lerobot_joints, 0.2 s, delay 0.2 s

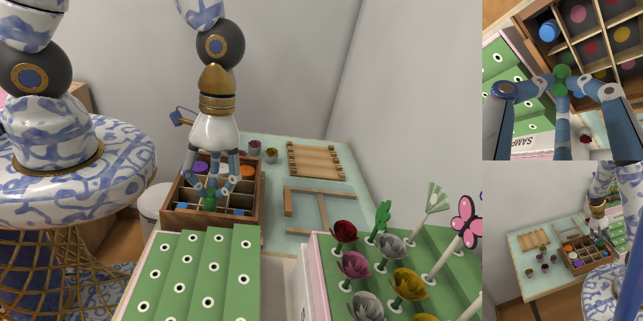R joints -30 15 -33 134 0 33 -36, 374 -38 904, -1 -14 -99, 84 54 -8, 17, tips 0 -19 146, 11 6 146, -15 9 146. Torso joints 524. Base. Camera 441 -452 1247, -3 83 -55, 99 9 8
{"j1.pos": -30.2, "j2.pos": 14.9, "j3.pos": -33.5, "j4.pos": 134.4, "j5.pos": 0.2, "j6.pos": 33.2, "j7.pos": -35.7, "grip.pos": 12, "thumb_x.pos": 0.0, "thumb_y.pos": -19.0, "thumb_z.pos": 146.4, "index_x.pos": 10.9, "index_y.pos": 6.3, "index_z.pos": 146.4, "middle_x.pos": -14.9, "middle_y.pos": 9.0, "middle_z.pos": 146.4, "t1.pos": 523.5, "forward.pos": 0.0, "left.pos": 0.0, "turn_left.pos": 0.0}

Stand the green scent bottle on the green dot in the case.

{"j1.pos": -26.1, "j2.pos": 21.0, "j3.pos": -29.6, "j4.pos": 135.6, "j5.pos": 5.1, "j6.pos": 26.0, "j7.pos": -39.5, "grip.pos": 1, "thumb_x.pos": 0.0, "thumb_y.pos": -11.0, "thumb_z.pos": 143.4, "index_x.pos": 2.9, "index_y.pos": 1.3, "index_z.pos": 141.4, "middle_x.pos": -5.9, "middle_y.pos": 2.0, "middle_z.pos": 141.4, "t1.pos": 523.6, "forward.pos": 0.0, "left.pos": -0.1, "turn_left.pos": 0.0}
